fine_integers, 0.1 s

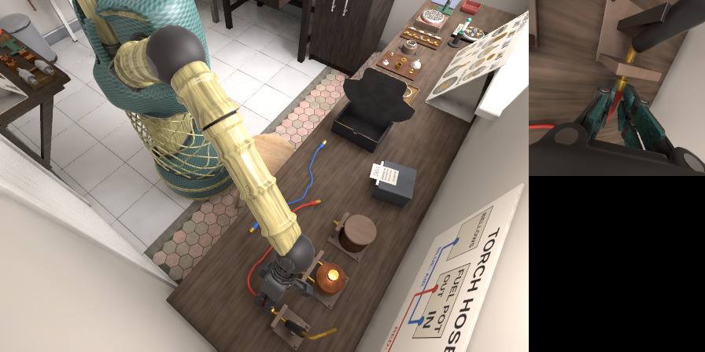R 763 -730 60, -15 -41 -90, -26 -86 43, 15. Base. Camera 805 -814 889, -20 47 -86, 93 37 -2
76307,-73032,6020,26701,-4011,-1185,1490,0,0,0

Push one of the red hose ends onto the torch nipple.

76826,-73194,6172,26688,-3988,-1091,0,15,1,2
